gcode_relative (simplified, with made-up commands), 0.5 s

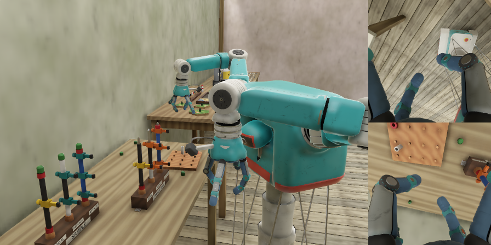R 209 -572 324, 1 -13 -99, 93 37 -4, 36, tips 0 -25 123, 96 0 108, 0 25 123, -90 0 114. L 388 360 367, 0 0 -100, 75 -66 0, 30, tips 0 22 123, 96 0 109, 0 -22 123, -96 0 108. Base. Camera 689 1003 728, -29 -92 -28, -95 31 -2

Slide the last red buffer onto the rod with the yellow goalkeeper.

T1 G91 G1 X-52.2 Y-53.4 Z-92.6 A2.9 B-0.1 C-12.4 S35.7
T2 G91 G1 X0.0 Y0.0 Z0.0 A0.0 B0.0 C0.0 S30.9
